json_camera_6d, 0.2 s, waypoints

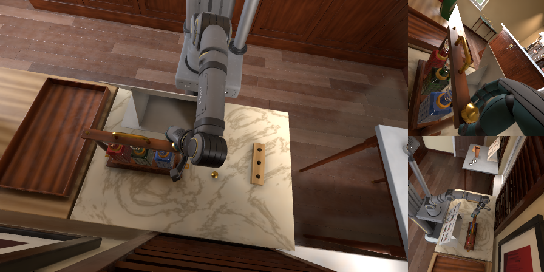R -81 28 579, -8 38 92, -60 -76 26, 39, tips 13 13 104, 19 65 105, 5 64 105. Base. Camera 802, 8 -39 -92
{"arm": {"position": [-0.081, 0.028, 0.579], "rotation": [-0.797, 0.529, -0.292, -0.598, -0.757, 0.264], "gripper": 0.039, "thumb": [0.013, 0.013, 0.104], "index": [0.019, 0.065, 0.105], "middle": [0.005, 0.064, 0.105]}, "base": [0.000, 0.000, 0.000]}

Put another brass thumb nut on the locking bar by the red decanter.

{"arm": {"position": [-0.081, 0.026, 0.572], "rotation": [-0.651, 0.677, -0.342, -0.754, -0.627, 0.195], "gripper": 0.049, "thumb": [0.013, 0.008, 0.104], "index": [0.019, 0.070, 0.105], "middle": [0.005, 0.070, 0.105]}, "base": [0.001, 0.000, 0.000]}
